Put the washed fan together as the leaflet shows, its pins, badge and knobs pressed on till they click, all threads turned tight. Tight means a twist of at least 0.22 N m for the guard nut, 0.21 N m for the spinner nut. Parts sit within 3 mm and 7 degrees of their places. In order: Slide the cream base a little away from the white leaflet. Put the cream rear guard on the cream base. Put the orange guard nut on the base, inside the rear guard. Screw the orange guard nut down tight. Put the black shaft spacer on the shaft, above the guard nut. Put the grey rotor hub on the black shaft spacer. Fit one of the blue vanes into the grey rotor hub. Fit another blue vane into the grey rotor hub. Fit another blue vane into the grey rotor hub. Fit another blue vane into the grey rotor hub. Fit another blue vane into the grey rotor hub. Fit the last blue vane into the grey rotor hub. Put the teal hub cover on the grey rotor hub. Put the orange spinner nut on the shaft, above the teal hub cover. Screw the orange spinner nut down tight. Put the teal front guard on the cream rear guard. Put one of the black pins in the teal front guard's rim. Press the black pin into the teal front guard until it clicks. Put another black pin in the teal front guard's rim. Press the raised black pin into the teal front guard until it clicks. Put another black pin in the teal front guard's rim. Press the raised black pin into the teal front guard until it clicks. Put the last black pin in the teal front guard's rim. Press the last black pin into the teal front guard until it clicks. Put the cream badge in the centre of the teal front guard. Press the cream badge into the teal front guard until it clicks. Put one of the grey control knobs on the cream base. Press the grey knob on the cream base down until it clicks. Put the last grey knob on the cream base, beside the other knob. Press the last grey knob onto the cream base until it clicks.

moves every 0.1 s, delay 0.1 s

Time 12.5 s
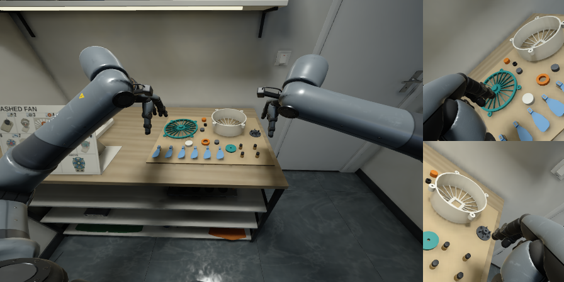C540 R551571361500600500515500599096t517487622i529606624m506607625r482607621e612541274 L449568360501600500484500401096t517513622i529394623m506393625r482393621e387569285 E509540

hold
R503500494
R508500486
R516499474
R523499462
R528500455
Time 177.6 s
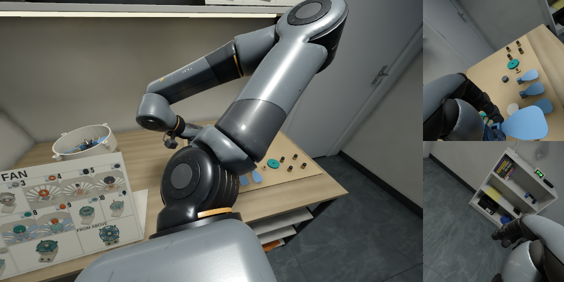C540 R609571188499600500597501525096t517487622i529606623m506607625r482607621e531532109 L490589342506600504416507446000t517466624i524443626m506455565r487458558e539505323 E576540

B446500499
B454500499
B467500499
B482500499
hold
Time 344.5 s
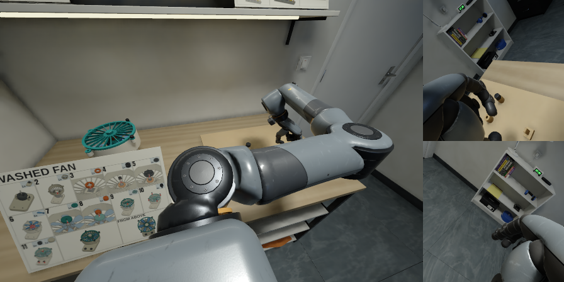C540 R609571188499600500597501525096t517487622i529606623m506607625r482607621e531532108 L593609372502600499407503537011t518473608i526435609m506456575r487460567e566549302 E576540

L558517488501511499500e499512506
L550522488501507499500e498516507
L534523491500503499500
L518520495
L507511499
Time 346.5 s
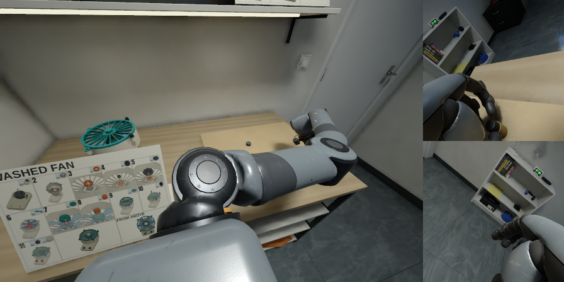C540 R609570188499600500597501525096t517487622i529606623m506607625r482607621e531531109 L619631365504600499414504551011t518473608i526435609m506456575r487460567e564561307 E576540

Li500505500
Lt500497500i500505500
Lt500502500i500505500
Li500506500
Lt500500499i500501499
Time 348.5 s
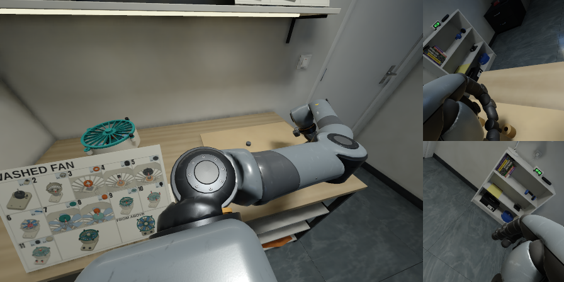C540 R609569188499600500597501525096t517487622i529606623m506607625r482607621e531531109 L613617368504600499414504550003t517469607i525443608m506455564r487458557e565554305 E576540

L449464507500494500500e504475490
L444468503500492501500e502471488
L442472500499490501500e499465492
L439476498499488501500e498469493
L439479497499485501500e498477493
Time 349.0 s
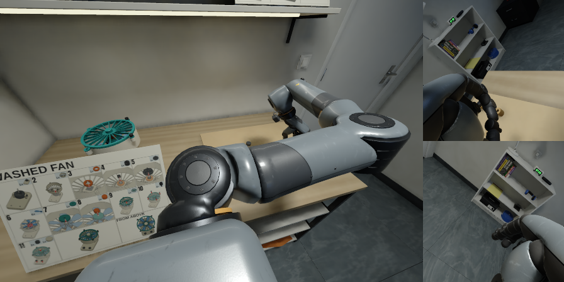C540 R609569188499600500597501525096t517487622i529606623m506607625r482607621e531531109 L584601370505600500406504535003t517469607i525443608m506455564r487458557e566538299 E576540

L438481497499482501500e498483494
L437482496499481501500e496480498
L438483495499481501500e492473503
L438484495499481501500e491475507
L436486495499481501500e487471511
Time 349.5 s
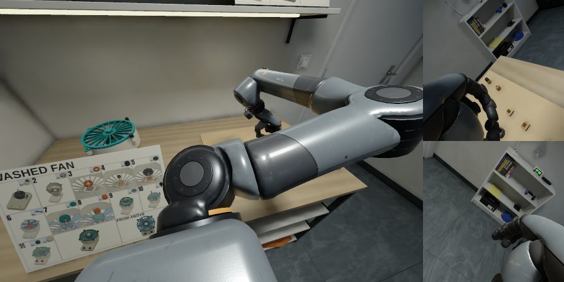C540 R609570188499600500597501525096t517487622i529606623m506607625r482607621e531531109 L551591367505600501400505501003t517469607i525443608m506455564r487458557e563526299 E576540

L436487495499481501500e485473515
L436488495499480501500e486482519
L436488495499480501500e482479521
L436489494499481501500e478476525
L437490494499481501500e478484528
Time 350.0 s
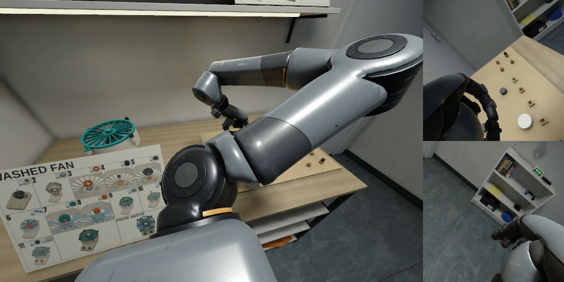C540 R609570188499600500597501525096t517487622i529606623m506607625r482607621e531531109 L517584364505600501406505466003t517469607i525443608m506455564r487458557e554513309 E576540

L435491494499480501500
L435492494499480501500e471489533
L436492494500481501500e463482529
L436493493500481501500e461486529
L435493493499481501500
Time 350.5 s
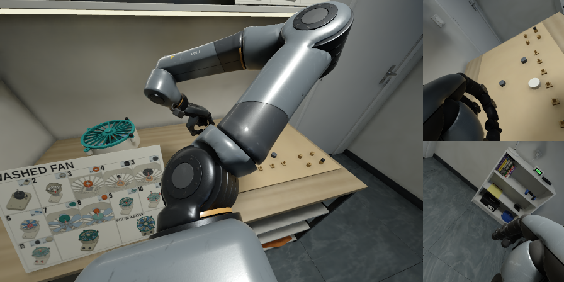C540 R609570188499600500597501525096t517487622i529606623m506607625r482607621e531531109 L482580360504600502424505435003t517469607i525443608m506455564r487458557e536505326 E576540

L436494494499481501500
L435495494500480501500
L435495494500480500500
L435495493500481500500
L435497493500481501500
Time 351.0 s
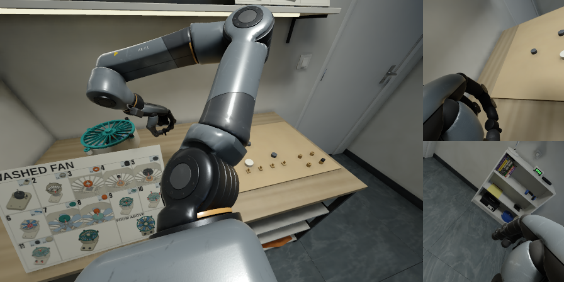C540 R609570188499600500597501525096t517487622i529606623m506607625r482607621e531531108 L448577356504600503452504413003t517469607i525443608m506455564r487458557e512507341 E576540

L435498494500480501500
L435499494500480501500
L435500494500481501500
L434501494500483501500
L434502494500485501500
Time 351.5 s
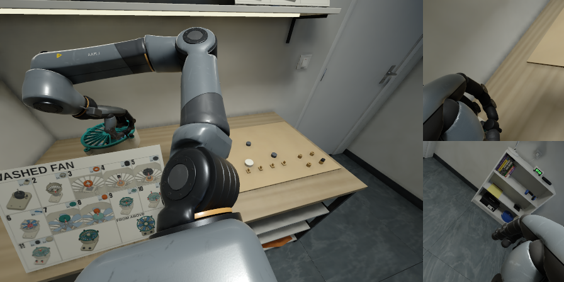C540 R609570188499600500597501525096t517487622i529606623m506607625r482607621e531531109 L414576353503600503484504401003t517469607i525443608m506455564r487458557e485517348 E576540

L434505495500487501500
L435508495500489501500
L439512497501492501500
L446515498501495501500
L463518501
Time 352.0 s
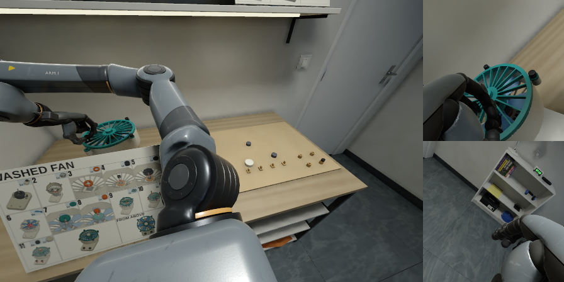C540 R609570188499600500597501525096t517487622i529606623m506607625r482607621e531531108 L381581350503600503501503400003t517469607i525443608m506455564r487458557e459535344 E576540

L480517503501499502500
L493511504
hold
L500500501
hold
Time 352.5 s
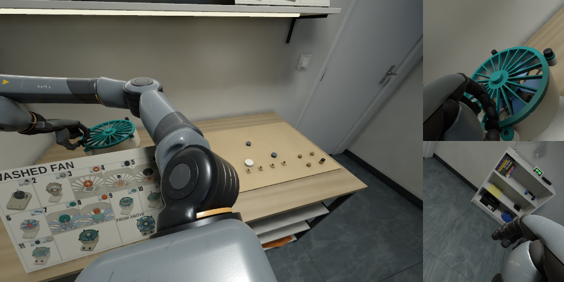C540 R609570188499600500597501525096t517487622i529606623m506607625r482607621e531531108 L376586351502600504502504400003t517469607i525443608m506455564r487458557e454538342 E576540

hold
hold
L502502500501500502500
L504504500502500504500
L503506500
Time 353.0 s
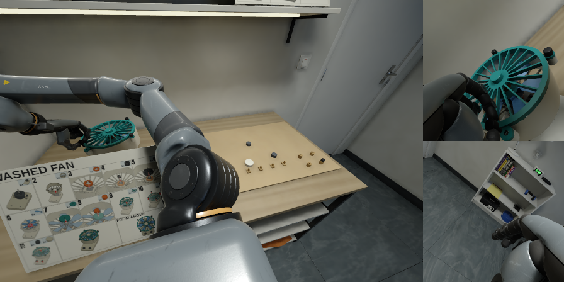C540 R609570188499600500597501525096t517487622i529606623m506607625r482607621e531531109 L376587351499600506502506400003t517469607i525443608m506455564r487458557e456537343 E576540

L501507500500500501500t503494498m500500499r500499499
L500506500
L499504501
L500503501
L500503500
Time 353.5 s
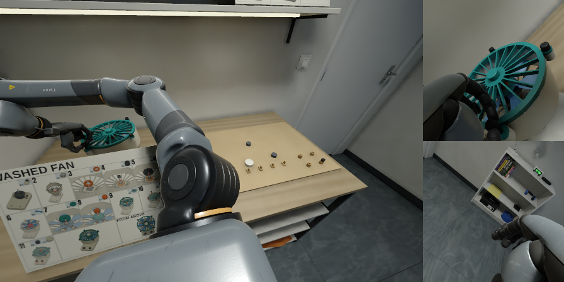C540 R609570188499600500597501525096t517487622i529606623m506607625r482607621e531531109 L377590351498600505502506400003t518469607i525443608m506455563r486457556e457538343 E576540

hold
hold
hold
L500503500
L500506500
L500506500
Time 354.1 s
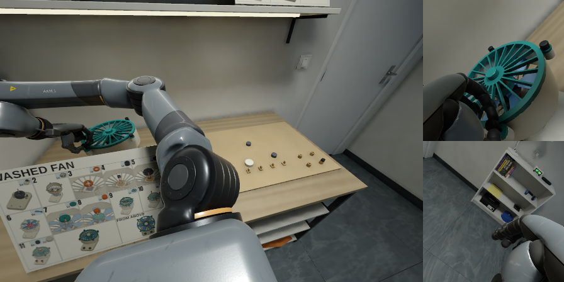C540 R609570188499600500597501525096t517487622i529606623m506607625r482607621e531531109 L376591351498600506502506400003t518469607i525443608m506455563r486457556e456538344 E576540

L500504500
hold
hold
L500503501
hold
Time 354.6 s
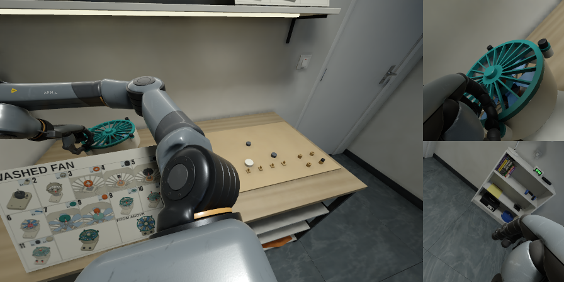C540 R609570188499600500597501525096t517487622i529606623m506607625r482607621e531531109 L376591351498600506502506400003t518469607i525443608m506455563r486457556e456538344 E576540

L501502501
hold
L501501500
L500501498
L499502498
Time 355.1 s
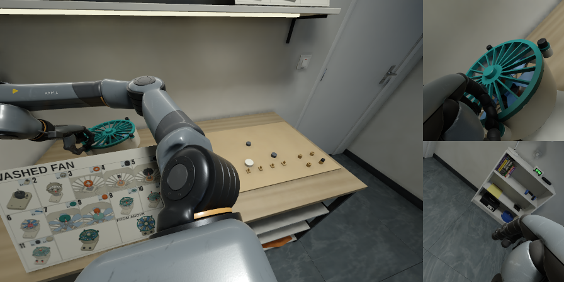C540 R609570188499600500597501525096t517487622i529606623m506607625r482607621e531531109 L377592351498600506502506400003t518469607i525443608m506455563r486457556e457538344 E576540

L498501499
L498501501
L498501502
hold
L501501501
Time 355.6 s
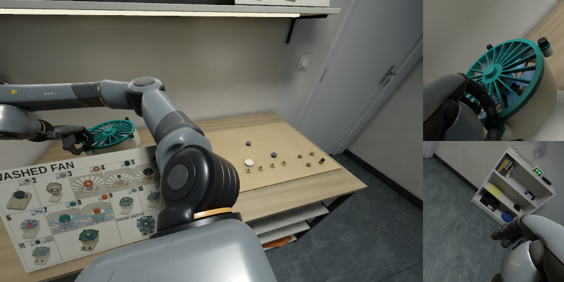C540 R609570188499600500597501525096t517487622i529606623m506607625r482607621e531531109 L376592351498600505502506400003t518469607i525443608m506455563r486457556e456538344 E576540

hold
L500500500t500494498
hold
L500500500
hold
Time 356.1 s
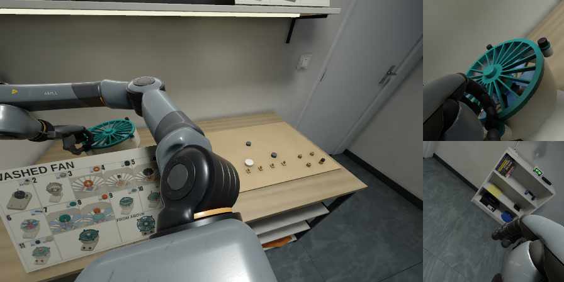C540 R609570188499600500597501525096t517487622i529606623m506607625r482607621e531531109 L376592351498600506502506400003t517469607i525443608m506455563r486457556e456538344 E576540

hold
Lt501497499i500503499
Lt501500500i500501500
L500499500t500501500i500499500
Lt500502500i500498500
Lt500502500i500498500
Lt500502500i500498500
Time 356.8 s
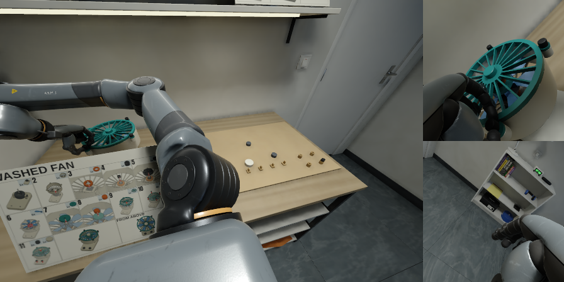C540 R609570188499600500597501525096t517487622i529606623m506607625r482607621e531531109 L377592351498600506502506400007t517471607i525441609m506455563r486457556e456538343 E576540

L500500500
Lt500499500i500497500m500501504r500501504
Lm500500506r500503506
Li500498500m500500506r500503507
L500495500i500499500m500500506r500501505
L500487500m500500505r500500504
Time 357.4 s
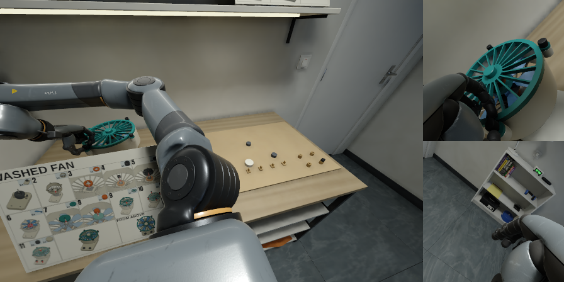C540 R609570188499600500597501525096t517487622i529606623m506607625r482607621e531531109 L377591351498600505502506400008t517471607i525437609m506456570r487460564e457538343 E576540

L500484503
L501488509m500500502
L502496511m500500502r500500501
L502504508
L501510504
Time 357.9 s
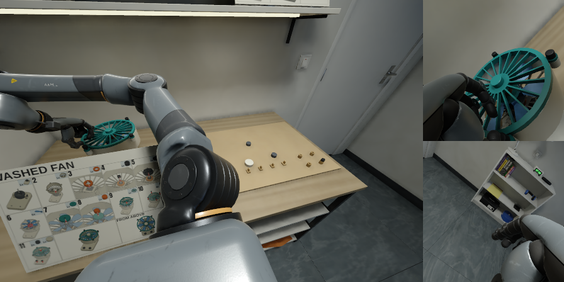C540 R609570188499600500597501525096t517487622i529606623m506607625r482607621e531531108 L377587355498600505502506400008t517471607i525437609m506456575r487460566e458536344 E576540

L500513501
L500513500t500500501
L500517500
L499517502
L498514502t499504504
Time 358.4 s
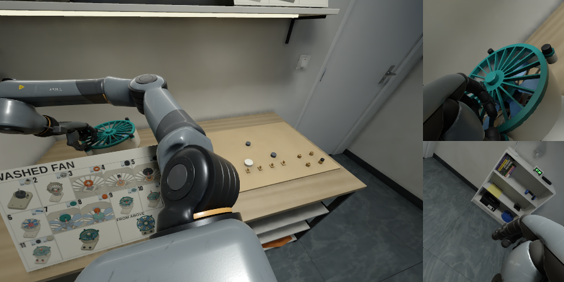C540 R609570188499600500597501525096t517487622i529606623m506607625r482607621e531531109 L377591355497600505502505400004t518467604i525437609m506456575r487460566e457537345 E576540

Lt499505506
Lt499506507
Lt499507507
Lt499508507
Lt498509507
Lt498510508
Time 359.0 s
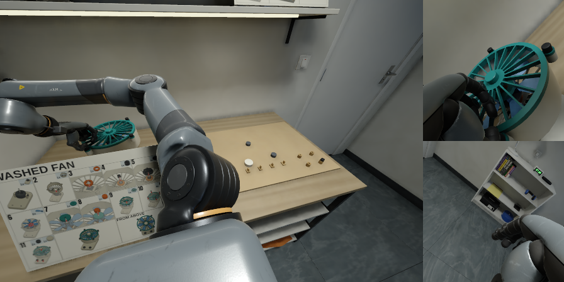C540 R609570188499600500597501525096t517487622i529606623m506607625r482607621e531531109 L377590355497600505502505400004t518467605i525437609m506456575r487460566e457537345 E576540

Lt498511508
Lt498512508
hold
Lt498512507
Lt498513507
hold
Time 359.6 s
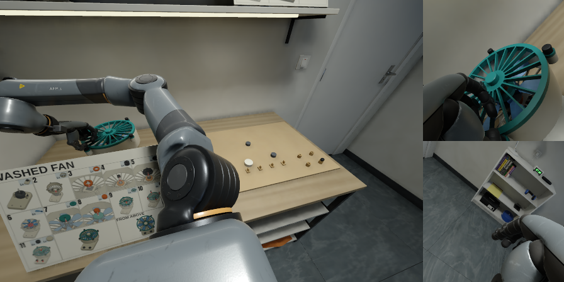C540 R609570188499600500597501525096t517487622i529606623m506607625r482607621e530531109 L377590356497600505502505400006t517469607i525437609m506456575r487460566e457537345 E576540

Lt498513507
hold
Lt499513506
hold
Lt499513505
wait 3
Lt499512505
Lt499511505
Lt499511504
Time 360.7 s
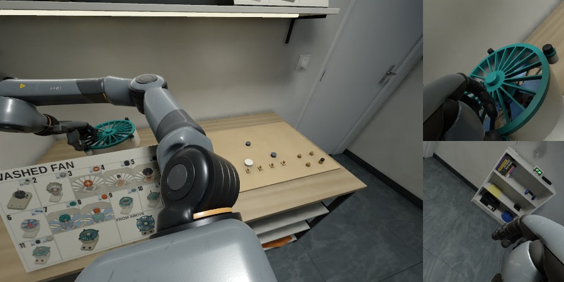C540 R609570188499600500597501525096t517487622i529606623m506607625r482607621e531531109 L377590356497600504502504400008t518471606i525437609m506456575r487460566e457537345 E576540

L499514499t499510504
Lt499510504
Lt499509504
Lt499508503
Lt499508503
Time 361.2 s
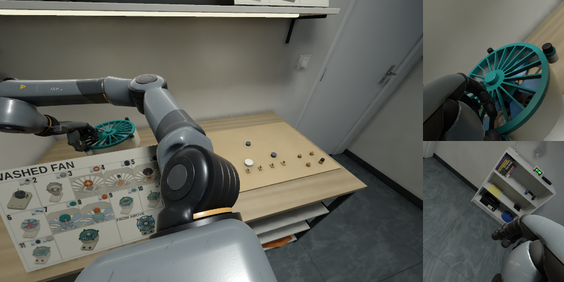C540 R609570188499600500597501525096t517487622i529606623m506607625r482607621e531531109 L377591356497600504502504400008t518471603i525437609m506456575r487460566e457537345 E576540

Lt499509503
hold
hold
hold
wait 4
L499502499t499509504i500497500
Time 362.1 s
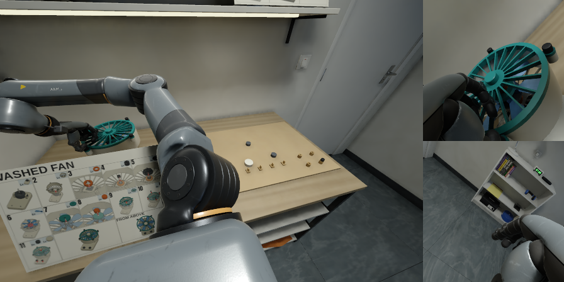C540 R609570188499600500597501525096t517487622i529606623m506607625r482607621e531531109 L377591356497600504502505400009t518472603i525437609m506456575r487460566e457537345 E576540

L500491500t500507504i500500499m500500499
L504479501t500501502i500502498m500500497r500500497
L514470503t501495500i500505498
L534471505m500500497r500500497
L551476507t500498501i501496502m500500503r500500503
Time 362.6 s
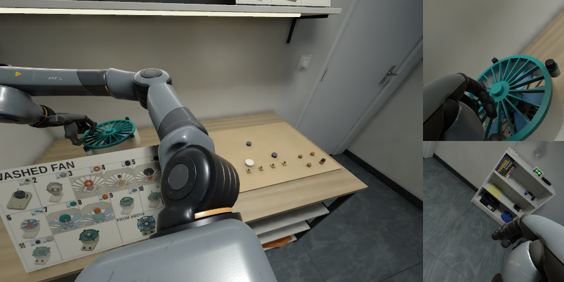C540 R609569188500600500597500525096t517487622i529606623m506607625r482607621e532531109 L384580357498600506502506400009t518474607i525440607m506456572r487460564e465530347 E576540

L561484508r500500503
L565489507t499500501m500500503
L566493506
L566495506e565475489
L566497506
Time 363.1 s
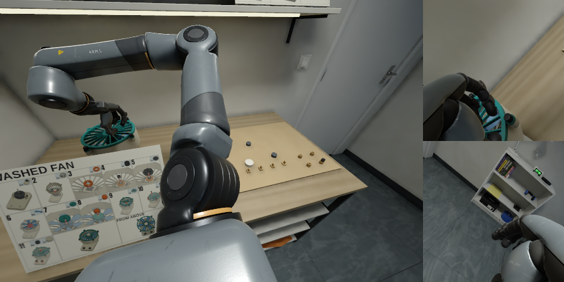C540 R609569188499600500597500525096t517487622i529606623m506607625r482607621e531531109 L418574361497600506502506400011t517473608i526435609m506456575r487460566e498511346 E576540

L566498506499501499500
L567499506499503499500
L566500506499506499500
L565501505499510499500
L565501505499513499500
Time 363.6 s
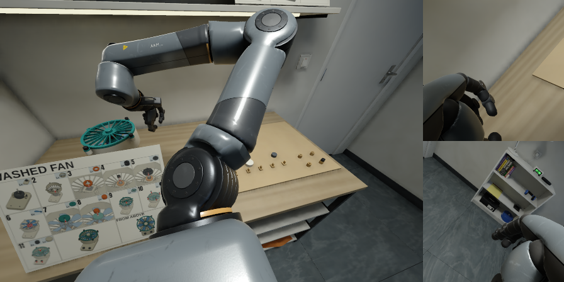C540 R609569188499600500597501525096t517487622i529606623m506607625r482607621e531531109 L454574364498600506494506400011t517473608i526435609m506456575r487460566e532508332 E576540

L565502506500515499500
L564503506500518499500
L564504506499519499500
L565504506499519499500
L565504506500520499500
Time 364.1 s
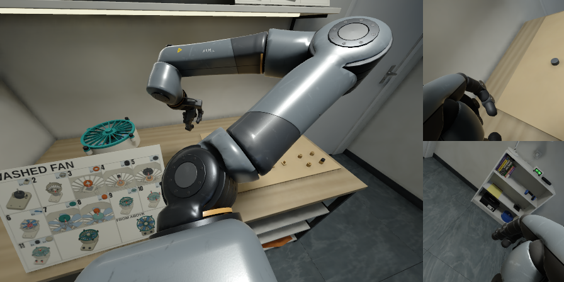C540 R609569188499600500597501525096t517487622i529606623m506607625r482607621e531531109 L489576367500600505463505407011t517473608i526435609m506456575r487460566e553512310 E576540

L565505506500520499500e518506462
L565505506500520499500e514506464
L565505506500519499500e511507467
L564506505500519499500e509508472
L564507505500520499500e507508478
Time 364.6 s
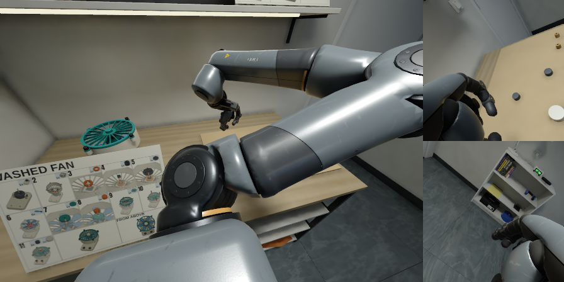C540 R609570188499600500597501525096t517487622i529606623m506607625r482607621e531531109 L524579370502600504433504426011t517473608i526435609m506456575r487460566e561517291 E576540

L564508506500519499500e505509484
L565509506500519499500e505509487
L564509505500519499500e504509493
L565510505500520499500e504510498
L564511505500519499500e504511502
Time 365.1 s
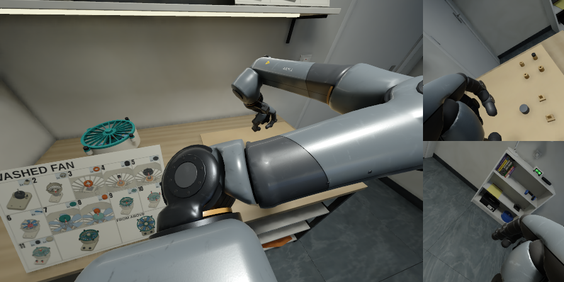C540 R609570188499600500597501525096t517487622i529606623m506607625r482607621e531531109 L558584372503600502411504455011t517473608i526435609m506456575r487460566e564523285 E576540

L564512505500519499500e504512506
L565512505500519499500e503511511
L563513505500518500500e503512514
L562515505500517499500e503515516
L563517504500515499500e503518518
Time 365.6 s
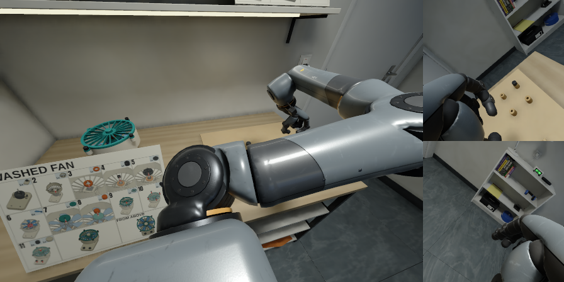C540 R609570188499600500597500525096t517487622i529606623m506607625r482607621e531531109 L593592374503600500401503488011t517473608i526435609m506456575r487460566e566530291 E576540

L562519504501511499500e502519518
L562521502501508499500e501520517
L560525501
L557529500501501499500
L549535497
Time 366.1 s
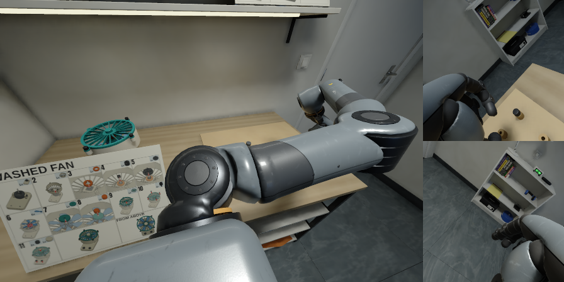C540 R609569188499600500597501525096t517487622i529606623m506607625r482607621e531531109 L625605374502600499400502501011t517473608i526435609m506456575r487460566e566543301 E576540

L539537495
L524533494
L510524495
L502513498
hold
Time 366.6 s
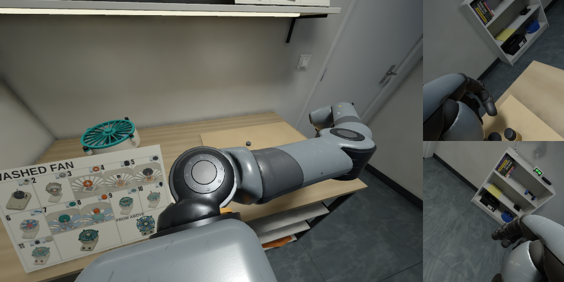C540 R609569188499600500597501525096t517487622i529606623m506607625r482607621e531531109 L637620371503600500400503501011t517473608i526435609m506456575r487460566e566553304 E576540

L500500501500500499500
hold
L500501501
L500506500
L500512499e499502501
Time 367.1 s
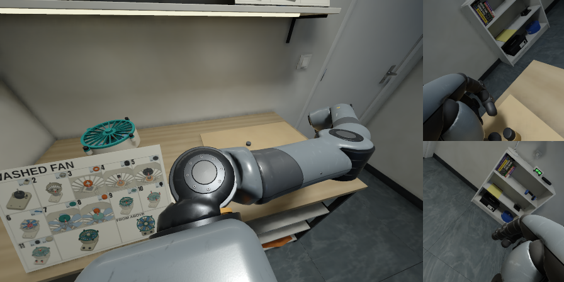C540 R609569188499600500597501525096t517487622i529606623m506607625r482607621e531531109 L637621371504600500400504501011t517473608i526435609m506456575r487460566e566553305 E576540

L501517498
L501519499
L500518500
L500513500
L500506500
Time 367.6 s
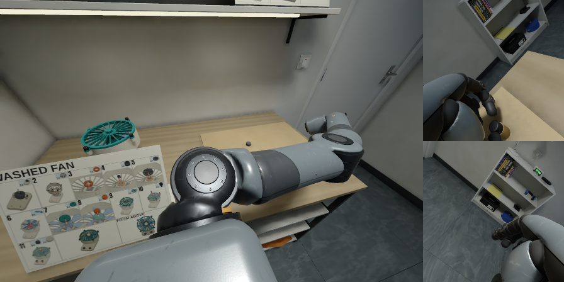C540 R609570188499600500597501525096t517487622i529606623m506607625r482607621e531531108 L637631371504600500400504501011t517473608i526435609m506456575r487460566e565558306 E576540

hold
hold
Lt500497500i500503500
Lt500495500i499505500
Li499505500
Li499505500
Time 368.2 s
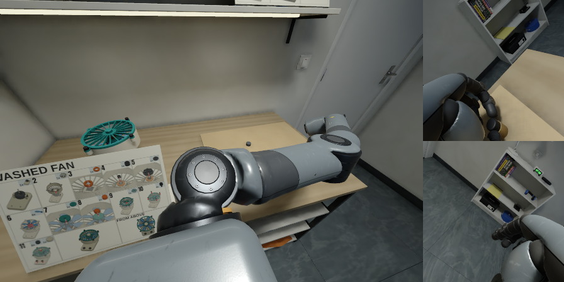C540 R609570188499600500597501525096t517487622i529606623m506607625r482607621e531531109 L637631371504600500400504501006t517470608i525439609m506456575r487460566e565558306 E576540

Lt500503500i499505500
Li500503500
Lt501500499i500502499m500500499
Lt501496498i500503497m500500497r500500498
Lt501494498i500504497r500500497
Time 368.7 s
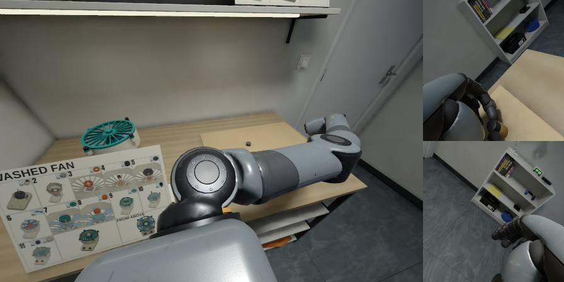C540 R609570188499600500597501525096t517487622i529606623m506607625r482607621e531531109 L637631371504600500400504501005t517471607i525443609m506456574r487460566e565558306 E576540

Lm500500497
Lt501494499i500506498m500500497r500500497
Lm500500497r500500497
Lt501494498m500500497
L500499500m500500497r500500497
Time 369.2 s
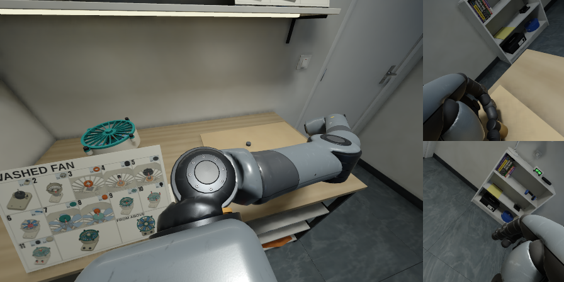C540 R609570188499600500597501525096t517487622i529606623m506607625r482607621e531531109 L637631371504600500400504501003t517469607i525443609m506456569r487460561e565558306 E576540

L500493500
L499484501m500500497r500499497
L494476506
L486471512m500500497r500499498
L471466517500498500500e501477496
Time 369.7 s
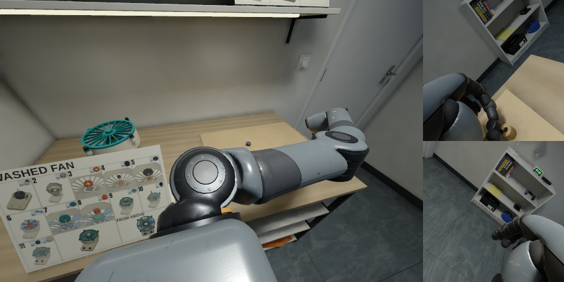C540 R609570188499600500597501525096t517487622i529606623m506607625r482607621e531531109 L634622373504600500400504501003t517469607i525443609m506456565r487459558e565553306 E576540

L457465518500496500500e502470491
L447467515499493500500m500499499r500499499
L442469512499491501500
L440474510499489501500
L438477508500487501500e499478488
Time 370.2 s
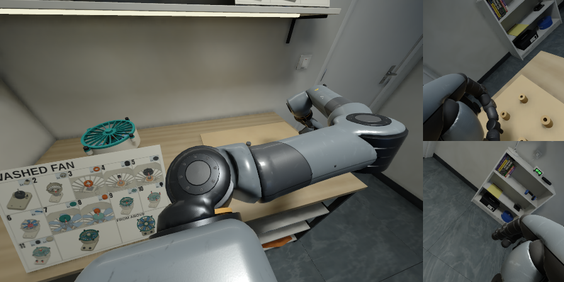C540 R609570188499600500597501525096t517487622i529606623m506607625r482607621e531531109 L607604381505600501401505486003t517469607i525443609m506455563r486458556e566539299 E576540

L437480507500485501500e498479489
L436481505499483501500e498483491
L435482505499482501500e497484495
L436484504499481501500e497486496
L435486504499481501500e496486500
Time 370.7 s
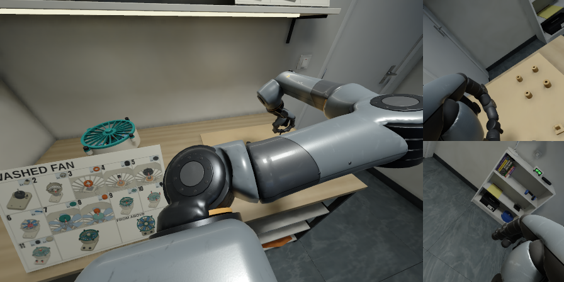C540 R609570188499600500597501525096t517487622i529606623m506607625r482607621e531531109 L573594384504600502410505456003t517469607i525443609m506455563r486458556e565529294 E576540

L434486503499481501500
L435487503500481500500
L435488502500480501500
L435489502499480501500e494491514
L434490502499481500500e492489519
